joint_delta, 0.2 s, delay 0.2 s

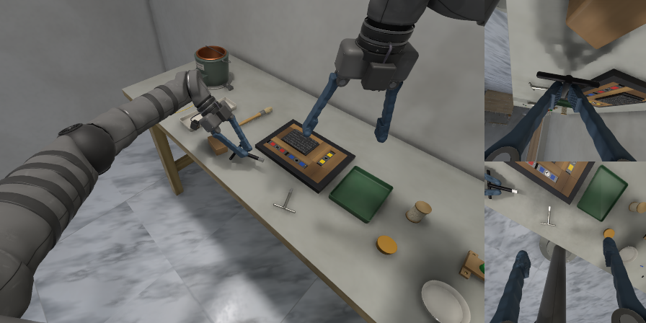R joints 112 37 -94 106 -109 116 -151, 472 -136 1118, 0 0 -100, 3 -100 0, 124. L joints 69 21 -71 48 -98 102 -123, 623 74 881, -25 -66 -71, 93 -36 -1, 10. Camera 98 11 1425, 66 9 -75, 13 -99 0

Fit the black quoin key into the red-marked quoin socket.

L576444417455444563421490
